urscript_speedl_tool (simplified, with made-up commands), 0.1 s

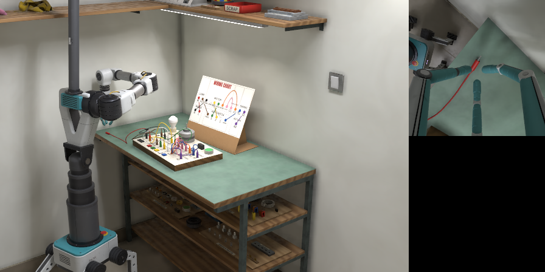R -586 1045 3126, 0 100 0, 68 0 74, 23, tips 0 -18 200, 15 9 199, -15 9 200. Base. Camera 1935, 0 34 94, 100 0 0

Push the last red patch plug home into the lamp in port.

speedl(in_tool([-0.012, 0.002, 0.135, 0.00, 0.00, 0.00]), a=5)
rq_move(221)
set_thumb([0.000, 0.000, 0.000])
set_index([0.000, 0.000, 0.000])
set_middle([0.000, 0.000, 0.000])
set_base([0.000, 0.000, 0.00])
